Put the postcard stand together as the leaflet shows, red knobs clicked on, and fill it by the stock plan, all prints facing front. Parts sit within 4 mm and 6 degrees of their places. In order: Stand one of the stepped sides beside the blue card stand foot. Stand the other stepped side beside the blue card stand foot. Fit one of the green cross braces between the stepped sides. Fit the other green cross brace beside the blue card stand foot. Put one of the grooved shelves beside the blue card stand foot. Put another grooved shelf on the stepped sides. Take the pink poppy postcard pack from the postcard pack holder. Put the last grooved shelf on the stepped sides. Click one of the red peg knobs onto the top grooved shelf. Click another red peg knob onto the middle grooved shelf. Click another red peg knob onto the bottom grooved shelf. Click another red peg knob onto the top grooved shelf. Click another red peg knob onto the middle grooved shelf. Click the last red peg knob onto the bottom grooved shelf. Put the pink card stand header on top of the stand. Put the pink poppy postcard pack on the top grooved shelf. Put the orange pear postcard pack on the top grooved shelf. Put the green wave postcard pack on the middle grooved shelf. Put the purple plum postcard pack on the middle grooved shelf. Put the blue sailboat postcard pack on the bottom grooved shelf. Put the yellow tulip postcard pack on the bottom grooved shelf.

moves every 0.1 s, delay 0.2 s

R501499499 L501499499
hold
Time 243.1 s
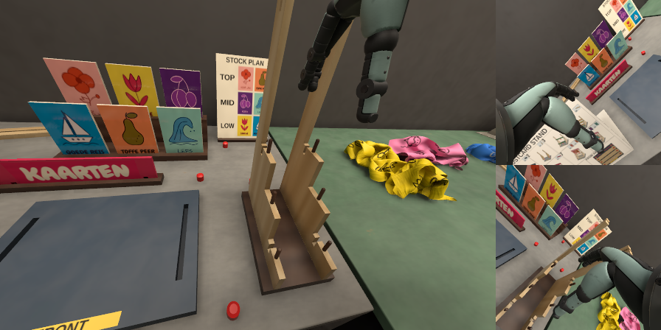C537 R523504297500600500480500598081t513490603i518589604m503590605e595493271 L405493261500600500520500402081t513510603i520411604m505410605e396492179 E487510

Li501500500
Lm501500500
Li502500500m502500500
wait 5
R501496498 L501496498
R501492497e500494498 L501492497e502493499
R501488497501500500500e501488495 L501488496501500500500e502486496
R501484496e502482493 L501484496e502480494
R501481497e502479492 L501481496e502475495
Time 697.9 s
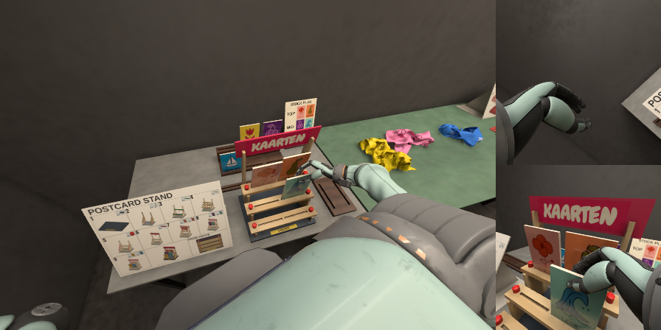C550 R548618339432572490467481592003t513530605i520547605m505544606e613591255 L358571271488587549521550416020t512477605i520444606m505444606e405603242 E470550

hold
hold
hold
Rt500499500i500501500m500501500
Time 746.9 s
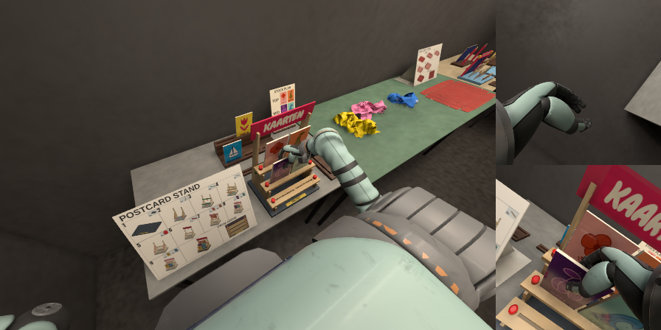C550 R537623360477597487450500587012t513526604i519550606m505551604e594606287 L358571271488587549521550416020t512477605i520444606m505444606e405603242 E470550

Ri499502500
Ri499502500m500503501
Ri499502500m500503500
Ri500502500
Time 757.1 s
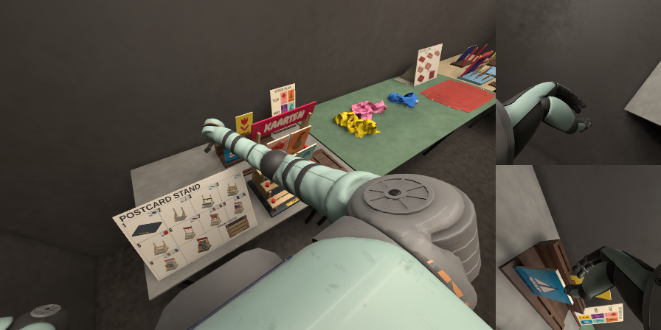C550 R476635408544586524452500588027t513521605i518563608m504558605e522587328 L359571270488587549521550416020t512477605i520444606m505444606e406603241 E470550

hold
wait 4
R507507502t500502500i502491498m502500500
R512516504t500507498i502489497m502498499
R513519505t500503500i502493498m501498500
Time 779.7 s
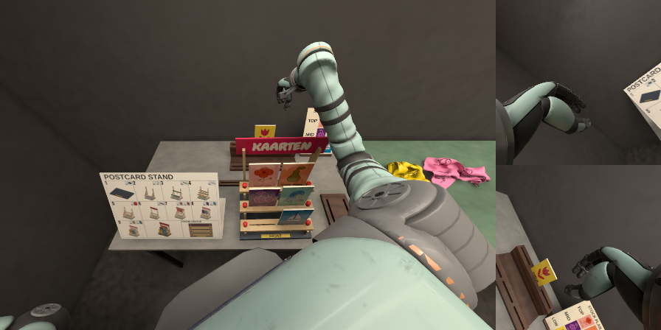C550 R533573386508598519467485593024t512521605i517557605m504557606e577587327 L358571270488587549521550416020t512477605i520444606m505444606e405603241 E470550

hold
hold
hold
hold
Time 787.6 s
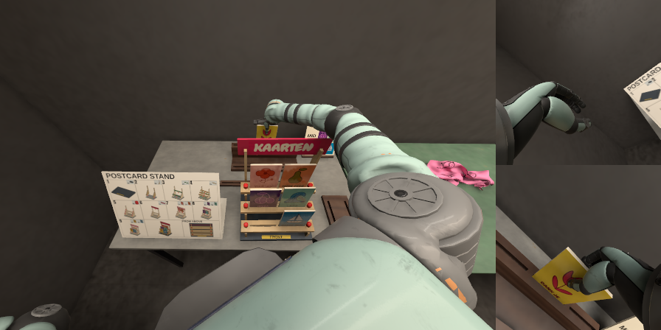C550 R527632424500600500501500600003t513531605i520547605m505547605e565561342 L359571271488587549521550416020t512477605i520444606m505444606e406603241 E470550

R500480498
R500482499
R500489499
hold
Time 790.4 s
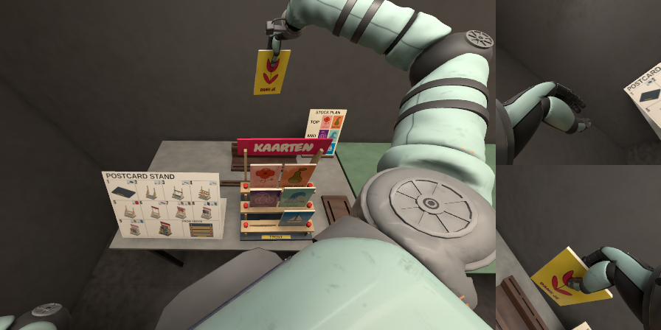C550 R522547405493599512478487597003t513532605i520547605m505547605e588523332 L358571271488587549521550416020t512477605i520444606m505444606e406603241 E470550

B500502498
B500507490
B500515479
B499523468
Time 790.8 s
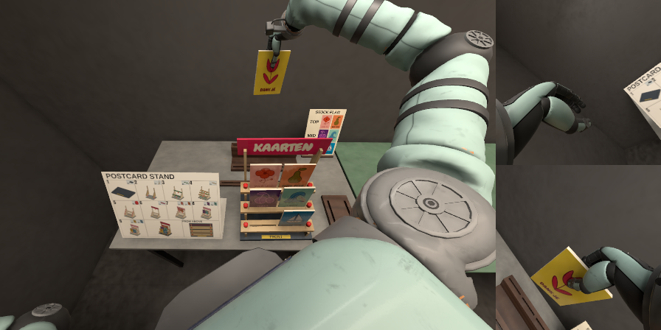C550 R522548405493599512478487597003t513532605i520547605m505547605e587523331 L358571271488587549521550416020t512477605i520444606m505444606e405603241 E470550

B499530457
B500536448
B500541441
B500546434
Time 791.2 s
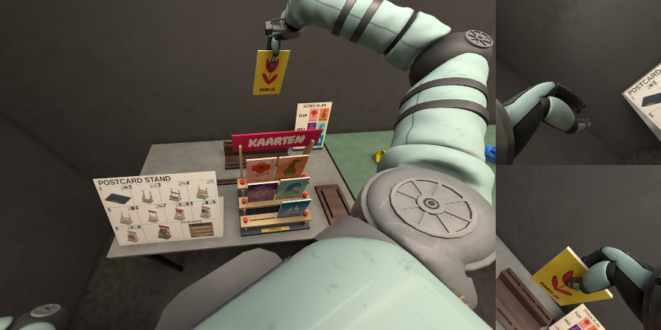C550 R521547404493599512478486597003t513532605i520547605m505547605e587523332 L358571270488586549521550416020t512477605i520444606m505444606e404603241 E470550

B501550429
B501552426
B501553424
B501553423
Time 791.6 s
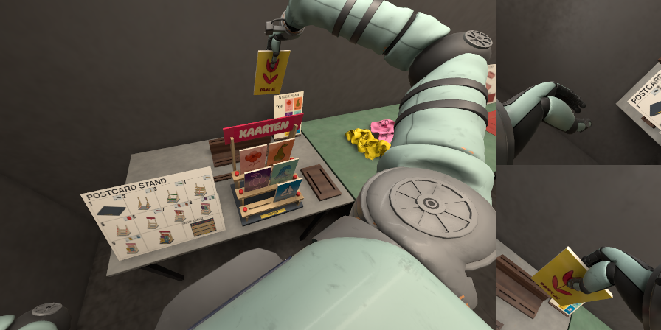C550 R522547405493599512478487597003t513532605i520547605m505547605e587524332 L358571271488587549521550416020t512477605i520444606m505444606e405603242 E470550

B501552425
B501550429
B501547433
B500542439
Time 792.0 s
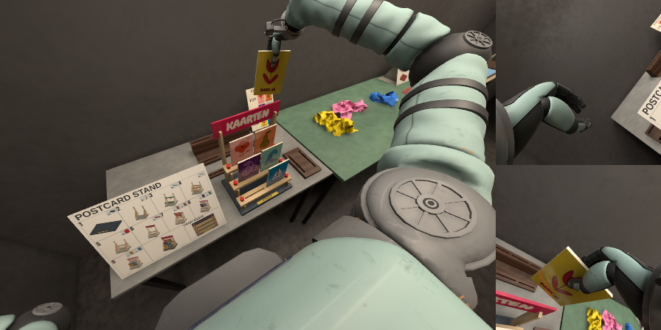C550 R522547405493599512478486597003t513532605i520547605m505547605e588524333 L358571271488586549521550416020t512477605i520444606m505444606e406603243 E470550

B500536448
B500531456
B499524466
B499516477
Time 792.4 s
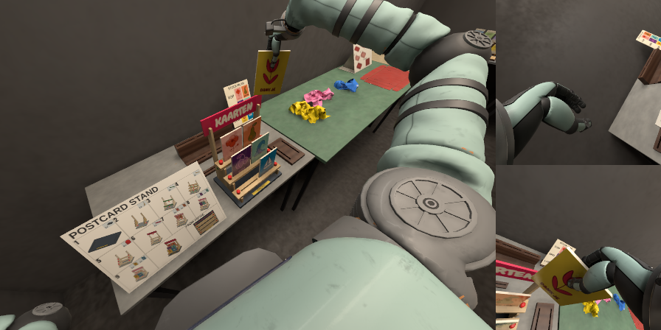C550 R522547405493599512478486597003t513532605i520547605m505547605e589524333 L359572271488587549521550416020t512477605i520444606m505444606e407603243 E470550

B500508488
hold
hold
hold
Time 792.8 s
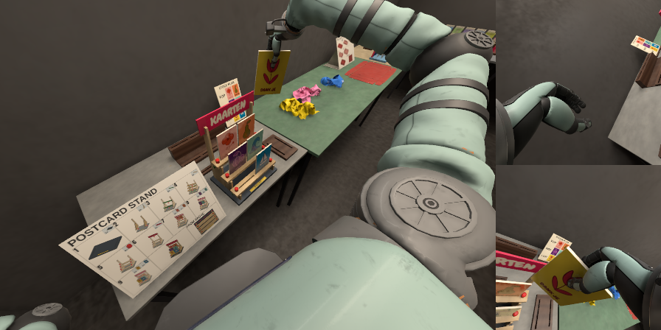C550 R522547405493599512478486597003t513532605i520547605m505547605e589524333 L359571271488587549521550416020t512477605i520444606m505444606e406603242 E470550

hold
hold
hold
R498503493501495500500
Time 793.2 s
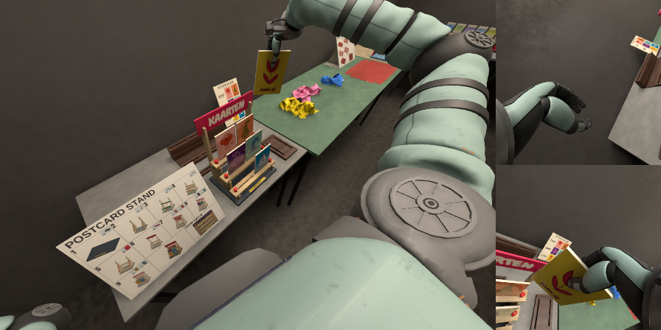C550 R522548405493599512478487597003t513532605i520547605m505547605e588523331 L358571271488587549521550416020t512477605i520444606m505444606e405603241 E470550

R498511488502489500500
R499523478502487501500
R498534468502486502500
R498538464503487502500
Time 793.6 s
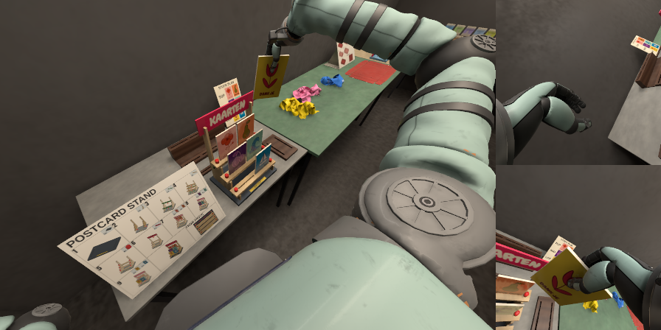C550 R521554399491599513465484592003t513532605i520547605m505547605e593525329 L359571271488587549521550416020t512477605i520444606m505444606e406603241 E470550

R499540463503489501500
R499541463502490501500
R499542463501491502500
R499542465502492502500
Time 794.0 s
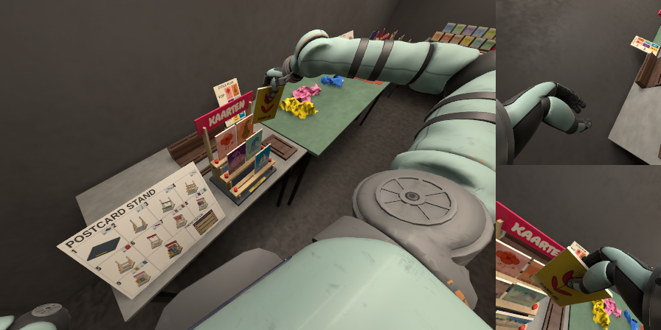C550 R520572384487598516450479584003t513532605i520547605m505547605e602527321 L358571271488587549521550416020t512477605i520444606m505444606e405603242 E470550

R500542466502492502500
R501543467502492502500
R501544468503493502500
R499545469503493502500
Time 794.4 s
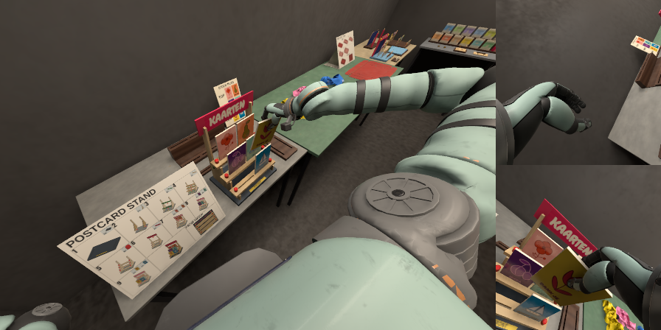C550 R520591370482597518441475577003t513532605i520547605m505547605e606529317 L358571271488587549521550416020t512477605i520444606m505444606e406603242 E470550

R497545472503493502500
R493547476504493503500
R489548482506493503500e495543509
R484546490507494503500
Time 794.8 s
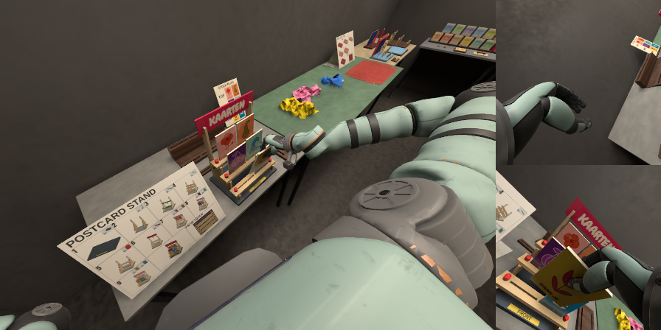C550 R518613358476595520434469569003t513532605i520547605m505547605e607542319 L358571271488587549521550416020t512477605i520444606m505444606e405603242 E470550

R480542497507496503500
R482532502506499503500
R486521504506500503500
R492510502
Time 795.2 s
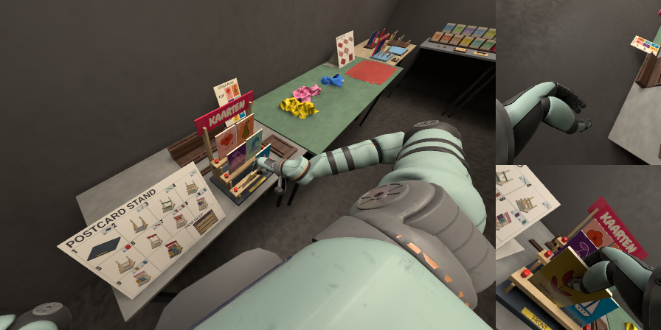C550 R510632356470591527432460561003t513532605i520547605m505547605e602563322 L358571271488587549521550416020t512477605i520444606m505444606e406603242 E470550

hold
hold
hold
hold
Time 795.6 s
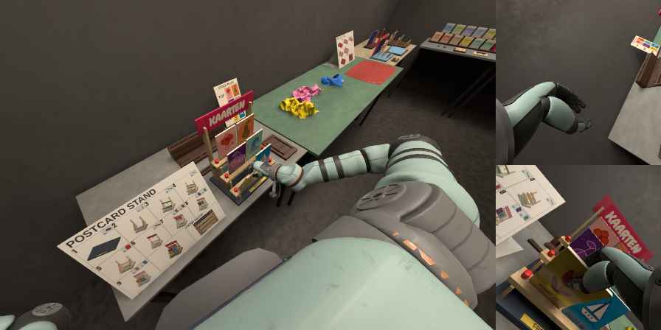C550 R508635357469590530433457560003t513532605i520547605m505547605e601568321 L358571271488587549521550416020t512477605i520444606m505444606e406603242 E470550

hold
hold
R500498500
hold
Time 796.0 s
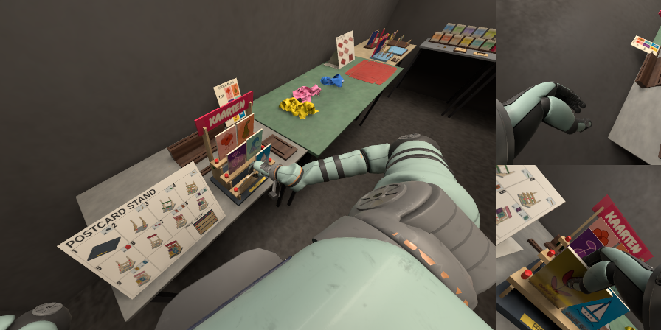C550 R508635357469590530433457560003t513532605i520547605m505547605e601568321 L358571271488587549521550416020t512477605i520444606m505444606e406603242 E470550

hold
hold
R501501500502501501500
R502503500504501503500
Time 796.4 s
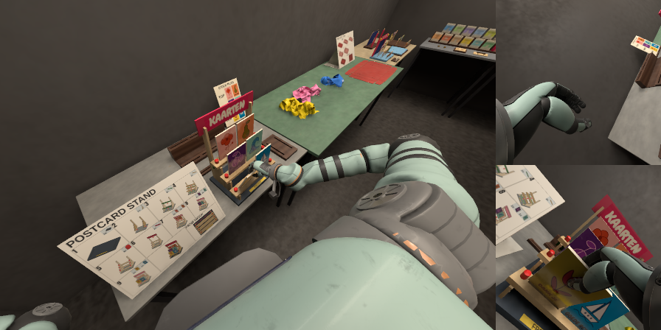C550 R508635357469590530433457560003t513532605i520547605m505547605e601568322 L358571271488587549521550416020t512477605i520444606m505444606e406603242 E470550

R503503500504500503500
R502502499503500502500
R501502499
R501502499501500501500
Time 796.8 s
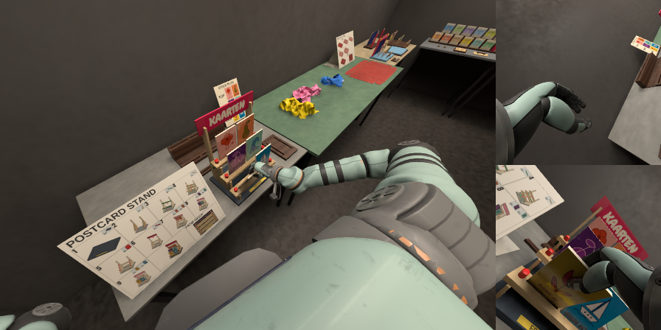C550 R508637358466587535435451558003t513532605i520547605m505547605e601572319 L358571271488587549521550416020t512477605i520444606m505444606e406603242 E470550

R501502498
R502501497
R503500496
R502499497499500499500
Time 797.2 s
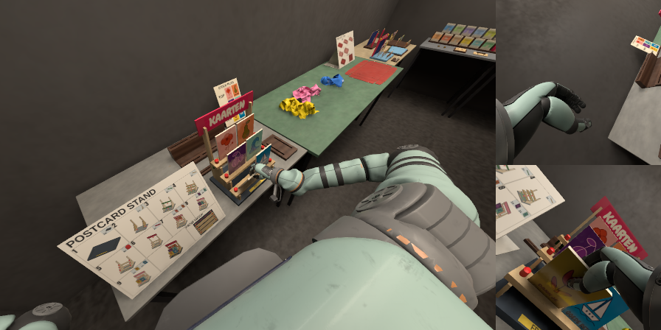C550 R509638357465587535435450558003t513532605i520547605m505547605e602573318 L358571271488587549521550416020t512477605i520444606m505444606e406603242 E470550

R495496504495500494500
R489494510490500489500
R486494513488500487500
R485495513487500487500
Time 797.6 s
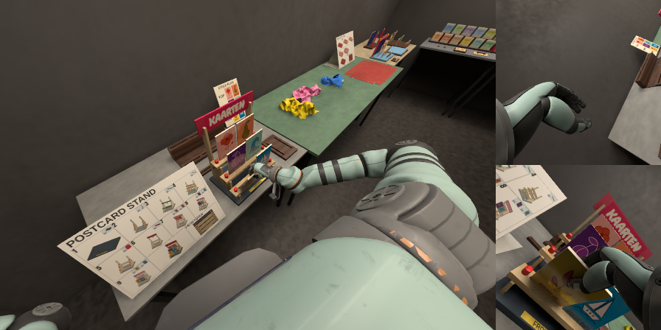C550 R507638359473592528432461562003t513532605i520547605m505547605e598569324 L358571271488587549521550416020t512477605i520444606m505444606e405603242 E470550

R487497511488500488500
R489498509490500489500
R492500507493500492500e477484517
R495500505495500495500
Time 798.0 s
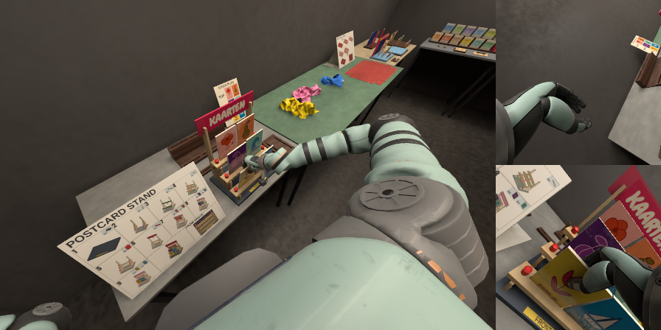C550 R502637364490599512426485566003t513532605i520547605m505547605e587560334 L359571271488587549521550416020t512477605i520444606m505444606e406603242 E470550

R497499502497500497500
hold
hold
hold
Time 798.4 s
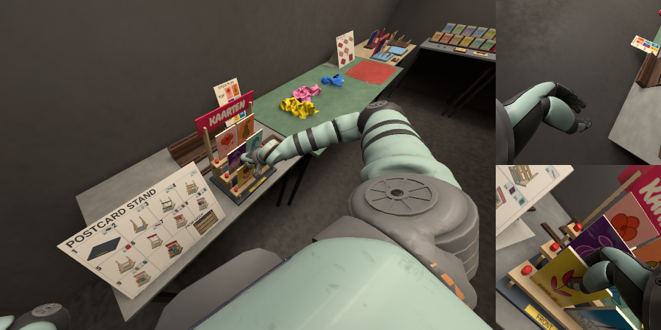C550 R500638366495600507426492567003t513532605i520547605m505547605e582556338 L358571271488587549521550416020t512477605i520444606m505444606e406603242 E470550

hold
hold
R500499498
hold
R501499499
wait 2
R499499500500498500500
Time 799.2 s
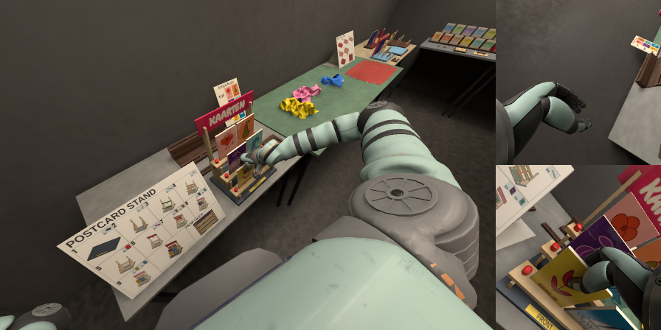C550 R500638365495600507426492567003t513532605i520547605m505547605e582557338 L358571271488587549521550416020t512477605i520444606m505444606e406603242 E470550

R498499501500497500500
R499499501500497500500
R500499500500497500500
R501499498
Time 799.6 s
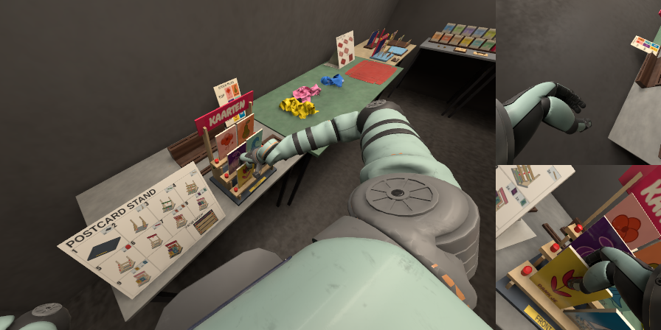C550 R500638366495600507423492564003t513532605i520547605m505547605e582556338 L358571271488587549521550416020t512477605i520444606m505444606e406603242 E470550

R503499497
hold
hold
hold
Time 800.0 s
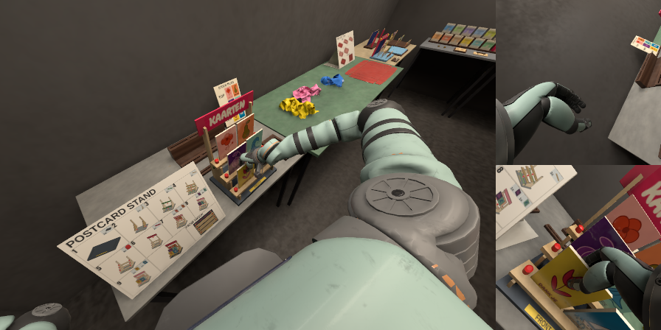C550 R500638365495600507423492563003t513532605i520548605m505547605e582556338 L358571271488587549521550416020t512477605i520444606m505444606e406603242 E470550

Rt500499500i500501500m500501500
Rt501499500
hold
Rt501499500i500501500m500501500
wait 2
Ri500501500m500501500
Rt499500500
hold
Ri500501500m500501500
Rt500499500
hold
Rt500498500i499502500m499502500
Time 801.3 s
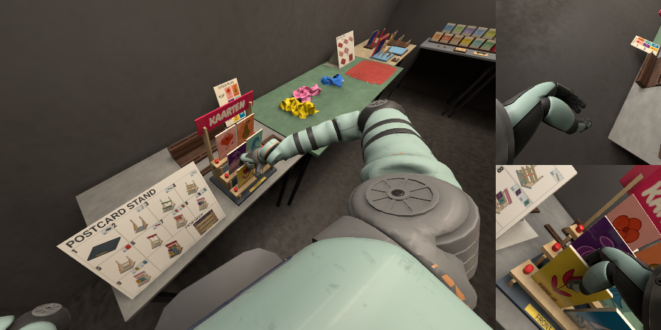C550 R500638365495600506423492563010t513528605i519551605m505551605e582556338 L358571271488587549521550416020t512477605i520444606m505444606e406603242 E470550

Ri499502500m499502500
Rt499498500i499502500m499502500
Rt499498500i499502500m499502500
Rt499497500i499502500m499502500
Ri499502500m500502500
Rt500497500i499502500m500502500
R501497498t500497500i500502500m500502500
R500489498i500502500m500502500
R500479499t500497500i500502500m500503500
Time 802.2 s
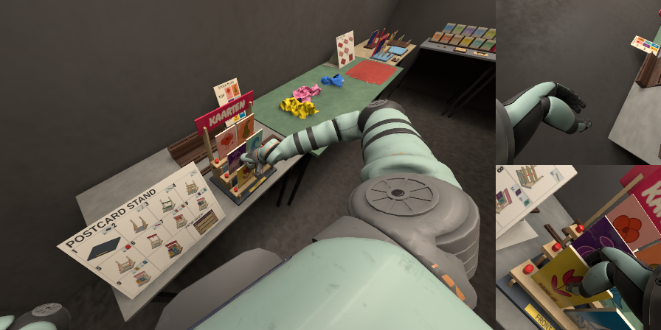C550 R500638365495600506423492563017t512524605i518555605m504554605e582555338 L358571271488587549521550416020t512477605i520444606m505444606e406603242 E470550

R500475499i500502500
R500475499
R500475499t500499499
R501474500
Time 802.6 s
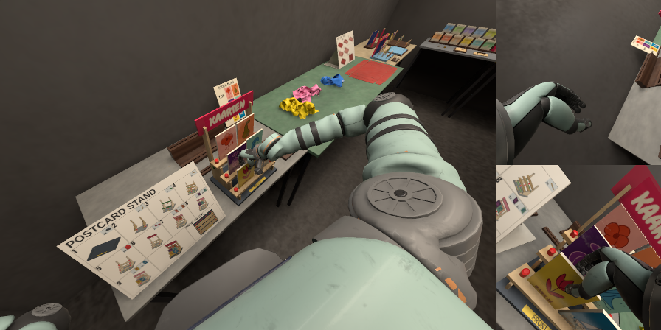C550 R500629365495600507423492563023t512521605i518557605m504557605e584549338 L358571271488587549521550416020t512477605i520444606m505444606e406603242 E470550

R505472502502501498500
R511471507505503496500
R523479516507504495500
R533491523508504494500
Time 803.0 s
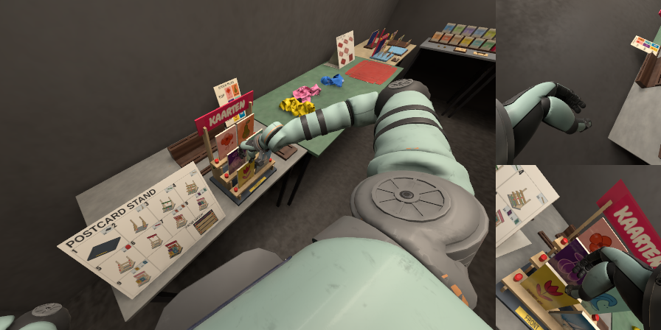C550 R502618366497600509423492564024t512521604i518558605m504557605e587541336 L358571271488587549521550416020t512477605i520444606m505444606e406603242 E470550

R535504525508504494500e510496493
R531514522507504494500
R520518515505503495500
R509517508504502496500
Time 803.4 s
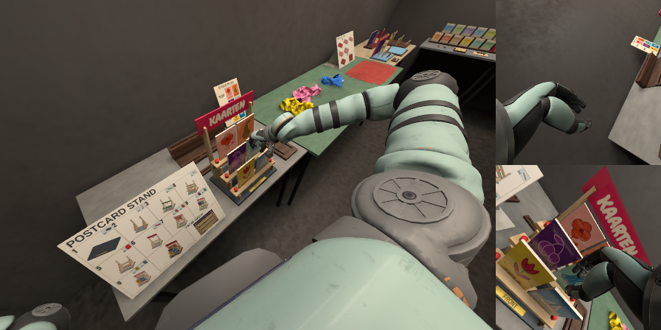C550 R516616377507598520427491567024t512521604i518558605m504557605e591539333 L358571271488587549521550416020t512477605i520444606m505444606e405603242 E470550

R503510503
hold
hold
hold
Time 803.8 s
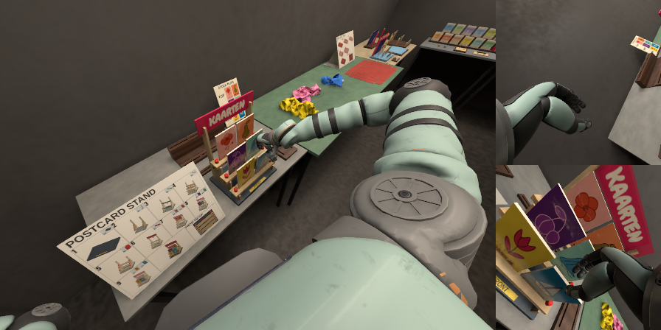C550 R520623380512596524428491569024t512521604i518558605m504557605e591542333 L358571271488587549521550416020t512477605i520444606m505444606e406603241 E470550

hold
hold
R501509502t501502501i502497500m502497500
R503519504t501502500i502499500m502499500
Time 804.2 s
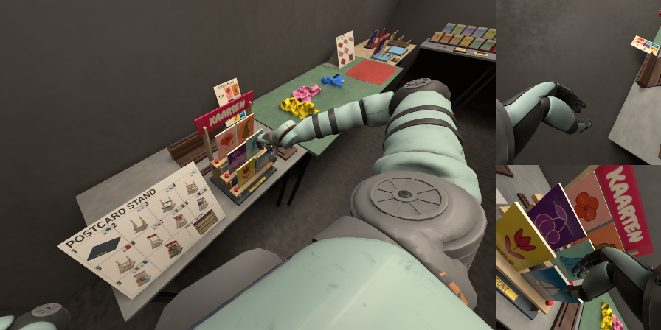C550 R520623380512596524428491569024t512521604i518558605m504557605e591542333 L358571271488587549521550416020t512477605i520444606m505444606e405603242 E470550

R503521505t501507499i502497499m501497499
R503521505t500501500i501499500m500499500
R503520504501501501500t501504499i500498499m500498499
R503516504t500499500i500499500m500500501
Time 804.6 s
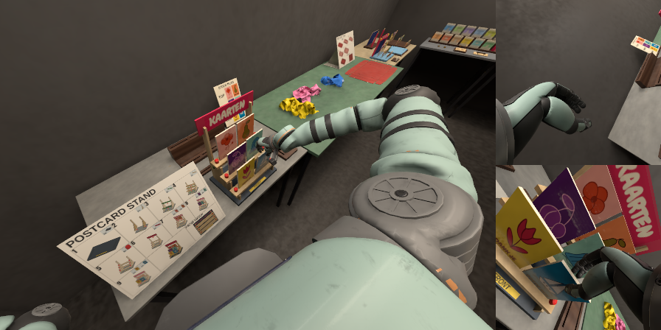C550 R521631383512596524428492569018t513524604i520555605m505555605e589548334 L358571271488587549521550416020t512477605i520444606m505444606e406603242 E470550

R501508503500500499500t500502500m500499500
R498501501498499498500t500505499i500498500m500497499
R497498501498500497500t500499501i500500501m500501500
R497498501498500497500m500501500
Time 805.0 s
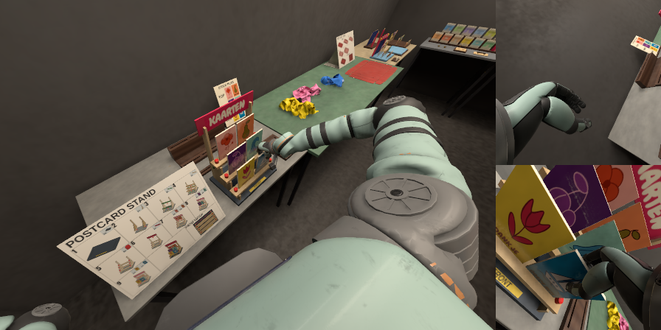C550 R521637384512596524428492569016t513526604i520554605m505554605e587552335 L358571271488587549521550416020t512477605i520444606m505444606e405603241 E470550

R497498501498500498500i500501500
R498498501498500498500
R499498501498500498500
R499498500e493495504
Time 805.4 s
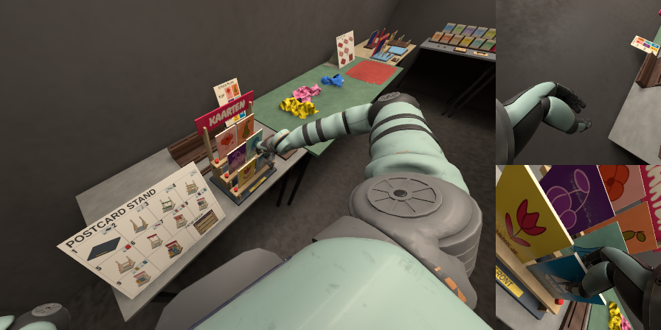C550 R520637385516597521428497569017t513525605i520554605m505554605e585550337 L359571271488587549521550416020t512477605i520444606m505444606e406603242 E470550

R499498499499500499500e495495503
hold
hold
hold
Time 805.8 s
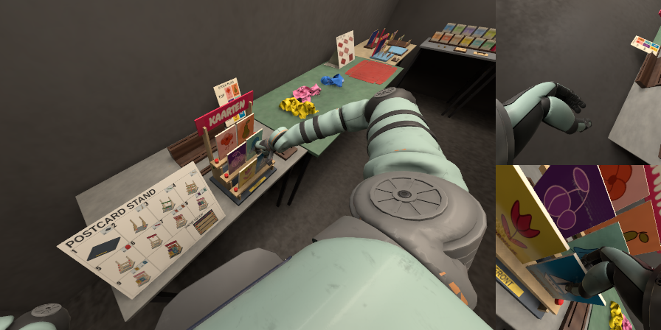C550 R520637386518597519428500569017t513525605i520554605m505555605e583549338 L359571271488587549521550416020t512477605i520444606m505444606e405603241 E470550

Rt500504500i500498500m500498500
R500499500t500506500i500496500m500496500
Rt500506500m500496500
Rt500506500i500496500m500495500
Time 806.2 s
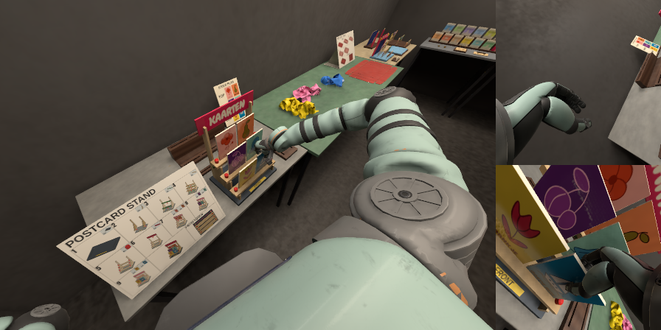C550 R520637386518597519428500569013t513527605i520553605m505553605e583549338 L359571271488587549521550416020t512477605i520444606m505444606e405603241 E470550

Rt500505500i500496500m500495500
Rt500505500i500496500m500495500
Rt500503500i500495500m500497500
Rt500503499i500499500m500499500
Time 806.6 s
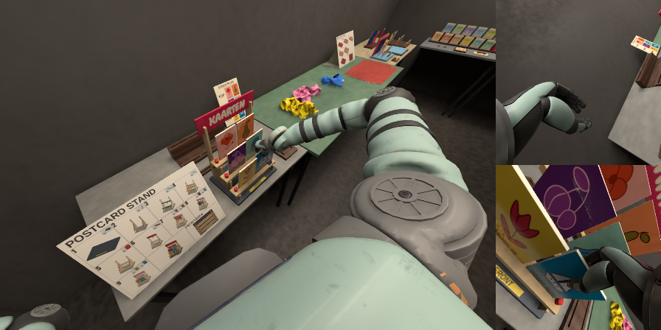C550 R520637386518597519428500569004t513532605i520548605m505548606e583549338 L359571271488587549521550416020t512477605i520444606m505444606e405603241 E470550

Rt500505498m500499499
hold
hold
Rm500498499
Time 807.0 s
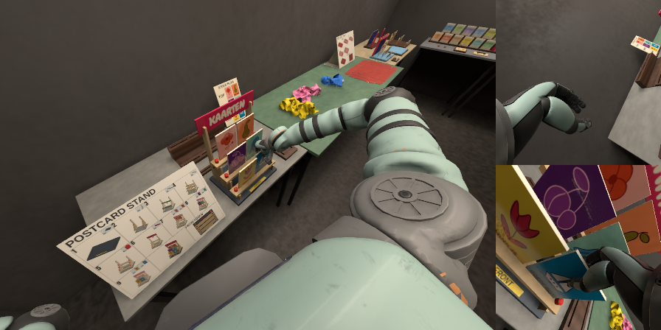C550 R520637386518597519428500569003t513533605i520548606m505548606e583549338 L359571271488587549521550416020t512477605i520444606m505444606e405603241 E470550

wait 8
R501498498
hold
hold
hold
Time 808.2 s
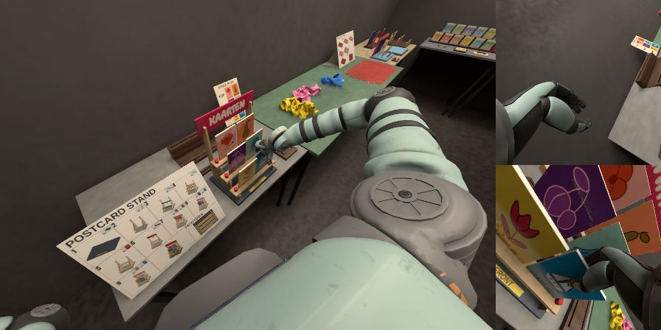C550 R520637386518597519428500569003t513533605i520549606m506548605e583548338 L359571271488587549521550416020t512477605i520444606m505444606e405603241 E470550

Rt501499500i500501500m500501500
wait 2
Rt501499500i500501500m500501500
hold
Ri500501500
Rt500499500m500501500
Ri500501500
hold
Rm500501500
Rt499500500i500501500
hold
Rt499498499i499502500m499502500
Ri499502500m499502500
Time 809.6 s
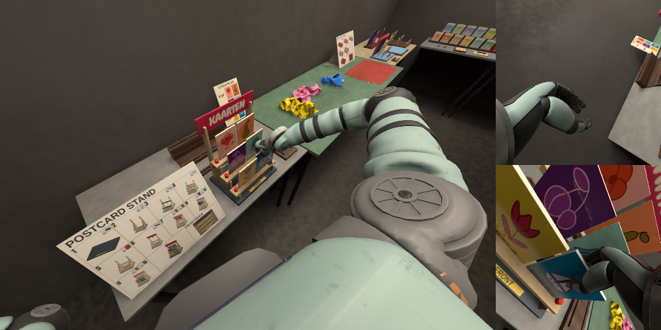C550 R520637386518597519428500569009t513530605i520552606m506551606e583548338 L359571271488587549521550416020t512477605i520444606m505444606e405603241 E470550

Ri499502500m499502500
Rt499496500i499502500m499502500
Rt499495501i499502500m499502500
Rt499495501i499502500m499502500
Rt499495500i499502500m499502500
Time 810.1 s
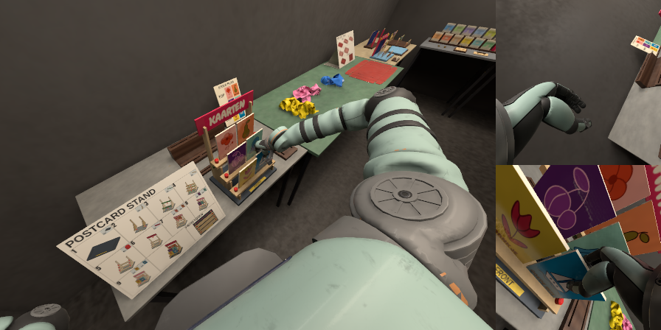C550 R520637386518597519428500569014t513527604i519554606m504554606e583548338 L359571271488587549521550416020t512477605i520444606m505444606e405603241 E470550

Ri499502500m500502500
R500497499i500502500m500502500
R500495499
R500493498
